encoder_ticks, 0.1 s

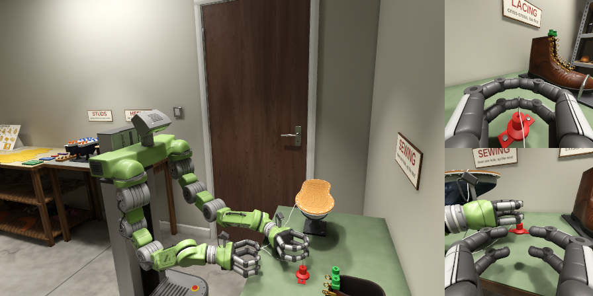R joints 22 -17 65 76 69 -60 64, 668 -272 861, 96 28 -4, 28 -96 0, 30, tips 18 -23 131, 18 23 131, -18 23 131, -18 -23 131. L joints -28 48 15 45 39 -24 65, 801 -237 887, 78 -63 1, -63 -78 0, 0, tips 18 5 132, 18 -6 132, -18 -6 131, -18 7 131. Torso joints 392. Base. Camera 890 -1037 1444, -40 89 -24, 92 40 -5
2304,1854,2788,2909,2837,1371,2778,30,18,-23,131,18,23,131,-18,23,131,-18,-23,131,1732,2597,2220,2562,2493,1773,2789,0,18,5,132,18,-6,132,-18,-6,131,-18,7,131,392,0,0,2048

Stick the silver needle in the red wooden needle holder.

2304,1855,2788,2908,2837,1371,2779,30,18,-23,130,18,23,131,-18,22,131,-18,-22,131,1732,2596,2216,2560,2495,1774,2785,0,18,0,128,18,2,127,-18,1,127,-18,0,127,392,0,0,2048
